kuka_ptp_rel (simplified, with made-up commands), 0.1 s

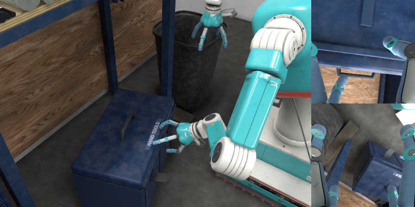R joints 103 26 -66 107 83 -98 11, 418 14 536, 0 0 -100, 0 100 0, 126, tips 0 -73 123, 72 0 123, 0 72 123, -72 0 123. L joints 10 52 -47 116 -41 -67 67, 392 361 276, 78 27 -57, -63 41 -66, 79, tips 0 46 123, 94 0 110, 0 -46 123, -97 0 108. Torso joints 37. Camera -49 1055 1188, 43 -61 -66, -82 -57 0

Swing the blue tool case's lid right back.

L: PTP_REL {A1 0.02, A2 0.01, A3 0.22, A4 -0.19, A5 0.24, A6 0.18, A7 0.26}
